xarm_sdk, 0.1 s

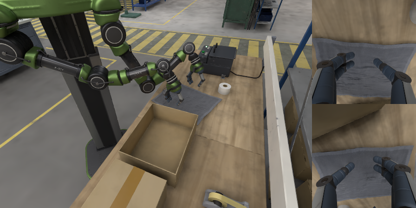R 290 474 930, -7 5 -100, -87 -50 4, 44, tips 0 -31 145, 12 30 147, -12 30 147. L 175 687 930, 2 -1 -100, 88 48 1, 44, tips 0 31 145, 12 -30 146, -12 -30 146. Camera 975 139 1573, -72 23 -66, 35 94 -5
right.set_servo_cartesian([290.0, 473.8, 929.5, 177.7, 4.4, -60.3])
right.set_gripper_position(295)
right.move_thumb(0.0, -31.1, 145.1)
right.move_index(11.5, 29.7, 146.7)
right.move_middle(-11.5, 29.7, 146.7)
left.set_servo_cartesian([174.9, 687.2, 930.3, 179.2, 0.9, 118.6])
left.set_gripper_position(296)
left.move_thumb(0.0, 31.1, 145.3)
left.move_index(11.5, -29.9, 146.2)
left.move_middle(-11.5, -29.9, 146.4)

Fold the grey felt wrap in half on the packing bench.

right.set_servo_cartesian([290.9, 474.1, 896.4, 178.5, 3.1, -60.2])
right.set_gripper_position(298)
right.move_thumb(0.0, -31.4, 145.1)
right.move_index(11.5, 29.3, 146.5)
right.move_middle(-11.5, 29.3, 146.5)
left.set_servo_cartesian([174.3, 685.4, 897.3, 180.3, 0.4, 119.2])
left.set_gripper_position(300)
left.move_thumb(0.0, 30.6, 145.3)
left.move_index(11.5, -30.3, 146.3)
left.move_middle(-11.5, -30.3, 146.3)
